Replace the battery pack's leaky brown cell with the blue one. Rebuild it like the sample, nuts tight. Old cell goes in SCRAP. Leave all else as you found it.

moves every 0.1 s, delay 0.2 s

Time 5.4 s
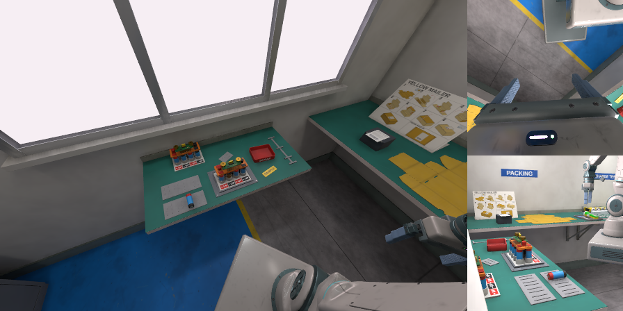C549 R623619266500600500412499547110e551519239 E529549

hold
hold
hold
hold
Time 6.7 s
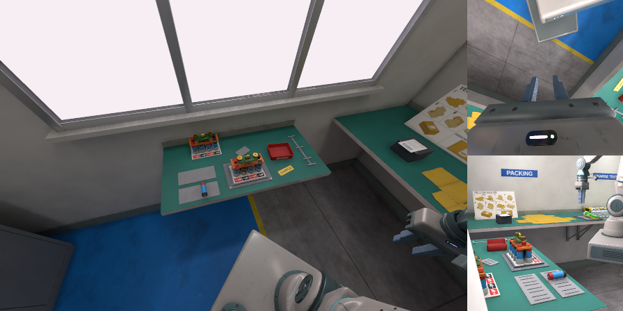C550 R609617277500600500430501571031e546519232 E532550

R467503541501519500500
R467504540500519500500
R468504539501519501500
R469504538501519501500
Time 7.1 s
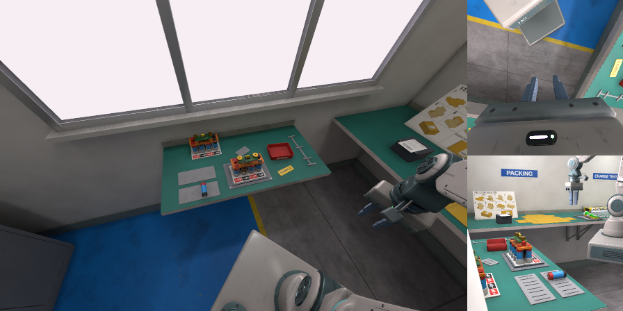C550 R595619294500600500451501587031e546519234 E532550

R470504537501519501500
R470504536500519500500
R471504536500519500500
R471504536501519501500
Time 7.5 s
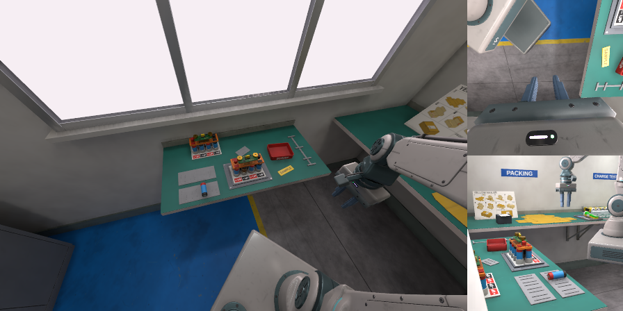C550 R582620309500600500476500597031e549519241 E532550

R471504535501519501500
R471505535500519500500
R471505535500519500500
R470505536501519501500
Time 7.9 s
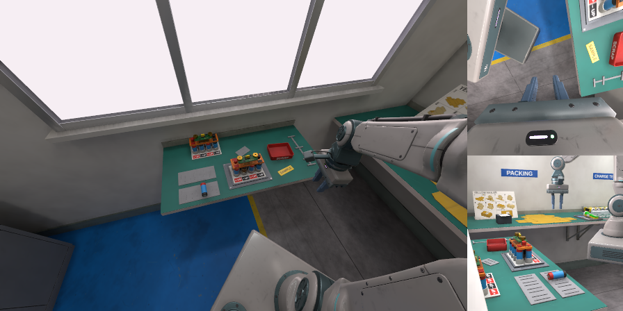C550 R570622323500600500503500600031e553519250 E532550

R470505536501519501500
R470505537500519500500
R469506538500519500500
R468507538501519500500
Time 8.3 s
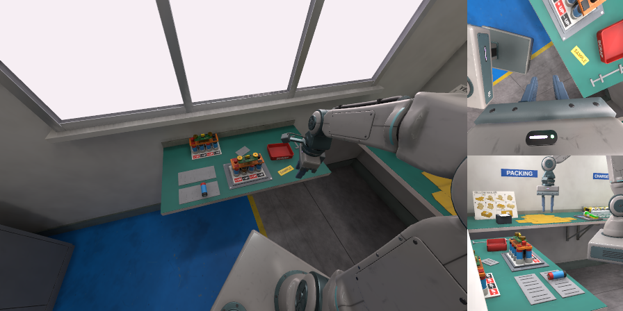C550 R558624338500600500530500596031e556522263 E532550

R467507539501519500500
R467507541500518500500
R466508542500517500500
R466509541500517500500
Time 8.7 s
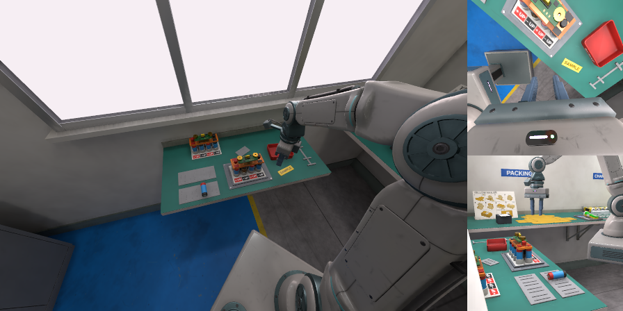C550 R544627354500600500554500584031e556527279 E532550

R468510538501515500500
R471511535501513500500
R477510528501509501500e493518527
R484509520500506501500
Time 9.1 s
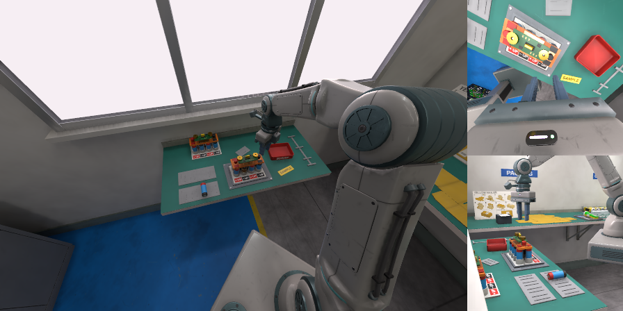C550 R530631370500600500571500571031e551535294 E532550

R493505510500504500500
hold
R500500499501500500500
R501500499
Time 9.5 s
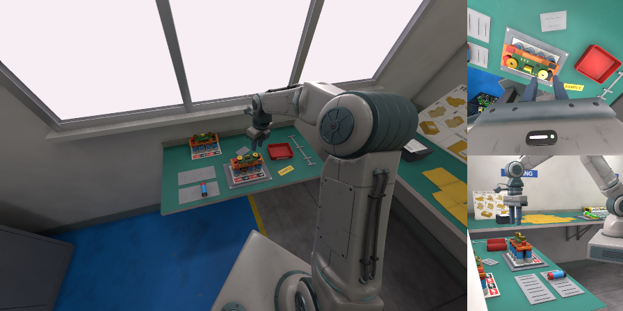C550 R526633376500600499575500566031e550539300 E532550

hold
hold
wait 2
R500507498
R500515496
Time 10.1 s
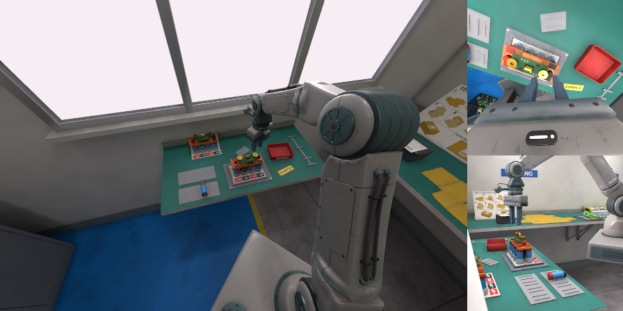C550 R526633375500600500575500566031e550539299 E532550

R500520495
R500520496
R500519498
R500515499
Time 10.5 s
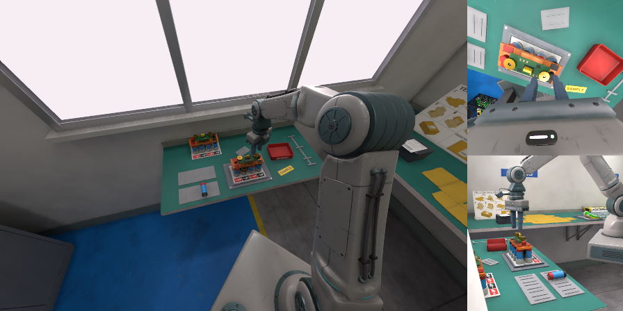C550 R526640374500600500575500566031e549540301 E532550

R500509499
hold
hold
R500500501500500500484
